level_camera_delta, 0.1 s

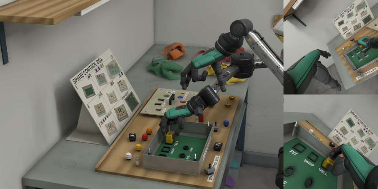R 94 842 1616, -20 98 5, -95 -21 25, 16, tips 15 32 124, 23 63 125, 6 62 125, -10 43 56, -22 42 51. L 182 541 1355, 0 100 0, 95 0 -31, 96, tips 15 12 123, 23 -106 124, 6 -106 125, -10 -40 66, -21 -39 60. Base. Camera 898, -1 38 92, 100 2 0

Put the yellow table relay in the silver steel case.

R498513501500500499485t505537481i498480493m500481491r500500500l500500500 L498501500500500500500t500500500i499500500m500500500r500500500l500500500 B500500500
